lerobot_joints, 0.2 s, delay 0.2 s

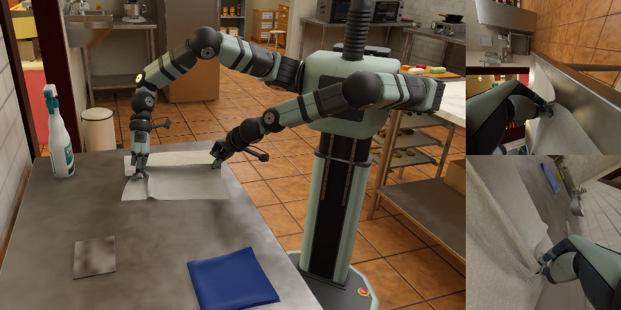R joints 121 28 -49 80 -67 -7 -57, 496 -482 926, 14 -12 -98, 77 64 3, 0, tips 4 40 101, 15 36 101, 5 38 52, -9 36 47. L joints 106 -22 59 75 5 -20 -121, 361 -306 928, 32 -42 -85, 77 64 -2, 0, tips 11 -38 105, 13 -49 107, 5 -39 55, -8 -35 47. Torso joints 736. Camera 1257 193 1475, -80 -39 -44, -45 89 3
{"right_j1.pos": 121.5, "right_j2.pos": 28.4, "right_j3.pos": -48.9, "right_j4.pos": 79.9, "right_j5.pos": -67.0, "right_j6.pos": -7.0, "right_j7.pos": -56.9, "right_grip.pos": 0, "right_thumb_x.pos": 4.2, "right_thumb_y.pos": 39.7, "right_thumb_z.pos": 100.9, "right_index_x.pos": 15.5, "right_index_y.pos": 35.8, "right_index_z.pos": 101.3, "right_middle_x.pos": 5.5, "right_middle_y.pos": 38.0, "right_middle_z.pos": 52.4, "right_ring_x.pos": -8.7, "right_ring_y.pos": 35.9, "right_ring_z.pos": 47.0, "left_j1.pos": 105.7, "left_j2.pos": -21.8, "left_j3.pos": 58.7, "left_j4.pos": 74.6, "left_j5.pos": 4.8, "left_j6.pos": -19.9, "left_j7.pos": -121.2, "left_grip.pos": 0, "left_thumb_x.pos": 11.1, "left_thumb_y.pos": -38.3, "left_thumb_z.pos": 104.8, "left_index_x.pos": 12.9, "left_index_y.pos": -49.4, "left_index_z.pos": 106.9, "left_middle_x.pos": 5.2, "left_middle_y.pos": -38.6, "left_middle_z.pos": 54.8, "left_ring_x.pos": -8.5, "left_ring_y.pos": -35.2, "left_ring_z.pos": 47.5, "t1.pos": 735.7}

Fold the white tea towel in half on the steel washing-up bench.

{"right_j1.pos": 124.9, "right_j2.pos": 27.3, "right_j3.pos": -51.1, "right_j4.pos": 81.1, "right_j5.pos": -68.0, "right_j6.pos": -8.8, "right_j7.pos": -56.0, "right_grip.pos": 0, "right_thumb_x.pos": 13.2, "right_thumb_y.pos": 42.2, "right_thumb_z.pos": 100.8, "right_index_x.pos": 15.4, "right_index_y.pos": 36.8, "right_index_z.pos": 102.2, "right_middle_x.pos": 5.5, "right_middle_y.pos": 38.0, "right_middle_z.pos": 52.3, "right_ring_x.pos": -8.7, "right_ring_y.pos": 36.0, "right_ring_z.pos": 47.0, "left_j1.pos": 109.8, "left_j2.pos": -21.7, "left_j3.pos": 61.5, "left_j4.pos": 75.2, "left_j5.pos": 7.1, "left_j6.pos": -21.9, "left_j7.pos": -118.8, "left_grip.pos": 0, "left_thumb_x.pos": 14.1, "left_thumb_y.pos": -51.8, "left_thumb_z.pos": 99.8, "left_index_x.pos": 15.9, "left_index_y.pos": -31.4, "left_index_z.pos": 100.9, "left_middle_x.pos": 5.2, "left_middle_y.pos": -37.7, "left_middle_z.pos": 52.1, "left_ring_x.pos": -8.5, "left_ring_y.pos": -36.1, "left_ring_z.pos": 46.8, "t1.pos": 735.4}
